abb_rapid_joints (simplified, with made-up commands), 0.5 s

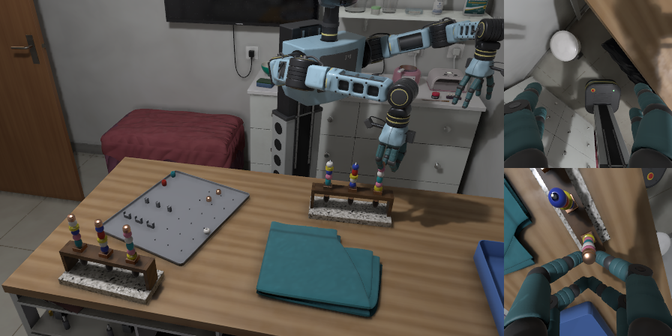R joints 109 29 -111 56 -70 90 96, 604 -245 1042, 0 0 -100, -31 95 0, 9, tips 19 -11 130, 19 14 131, -19 5 127, -19 -5 127. L joints 114 27 -95 63 -74 104 -54, 562 185 1139, 0 0 -100, 0 -100 0, 112, tips 19 66 131, 19 -66 131, -19 -66 131, -19 66 131. Torso joints 691. Base. Camera 1245 -1132 1657, -72 47 -52, 55 84 0
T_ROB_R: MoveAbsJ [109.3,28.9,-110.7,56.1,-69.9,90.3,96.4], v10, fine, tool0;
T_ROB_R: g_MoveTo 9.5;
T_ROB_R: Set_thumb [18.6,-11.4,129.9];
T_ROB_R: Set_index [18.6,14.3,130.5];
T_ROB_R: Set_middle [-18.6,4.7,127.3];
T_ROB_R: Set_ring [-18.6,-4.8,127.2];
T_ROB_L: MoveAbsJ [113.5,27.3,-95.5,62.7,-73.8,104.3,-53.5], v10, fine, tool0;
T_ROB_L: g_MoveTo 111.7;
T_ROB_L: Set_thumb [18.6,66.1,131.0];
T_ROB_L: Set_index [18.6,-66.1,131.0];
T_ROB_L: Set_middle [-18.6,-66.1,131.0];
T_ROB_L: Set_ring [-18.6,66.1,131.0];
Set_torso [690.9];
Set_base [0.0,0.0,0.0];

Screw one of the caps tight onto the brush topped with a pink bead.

T_ROB_R: MoveAbsJ [111.1,29.7,-114.8,56.0,-67.0,89.2,137.8], v40, fine, tool0;
T_ROB_R: g_MoveTo 0.0;
T_ROB_R: Set_thumb [18.6,15.6,114.8];
T_ROB_R: Set_index [19.6,-27.7,98.6];
T_ROB_R: Set_middle [-18.6,-26.9,102.5];
T_ROB_R: Set_ring [-18.6,25.7,103.1];
T_ROB_L: MoveAbsJ [113.5,27.5,-95.5,62.9,-73.9,104.2,-53.5], v10, fine, tool0;
Set_torso [691.8];
Set_base [0.0,-0.1,0.0];
